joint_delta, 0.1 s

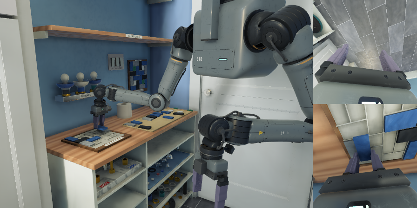R joints 12 14 49 83 -28 -93 36, 393 -626 61, 7 -13 -99, 86 52 0, 36. L joints -28 16 -16 131 12 -95 9, 267 218 55, 9 5 -99, 2 100 5, 94. Torso joints 535. Base. Camera 677 685 465, -45 -87 -21, -89 46 0

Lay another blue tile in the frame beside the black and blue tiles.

R530520426450532517534464 B500500500
